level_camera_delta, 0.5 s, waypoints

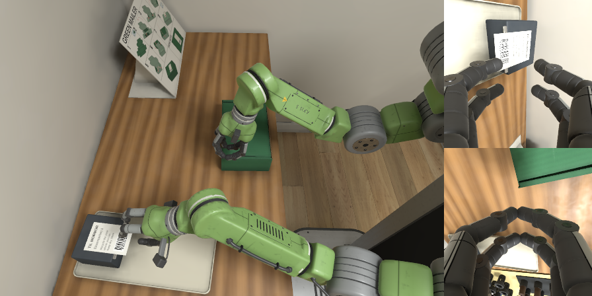R 12 698 453, -26 97 -5, 94 24 -24, 0, tips 19 -7 146, 18 6 146, -18 9 146, -18 -4 145. L -208 696 222, -74 67 8, -66 -75 8, 36, tips 19 26 146, 18 -26 147, -18 -26 147, -18 26 146. Base. Camera 867, 0 83 55, 100 0 0

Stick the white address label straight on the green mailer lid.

R500500500t500502499i500497498m500497498r500504499 L498560496504500536500t500500500i500500500m500500500r500500500 B500500500
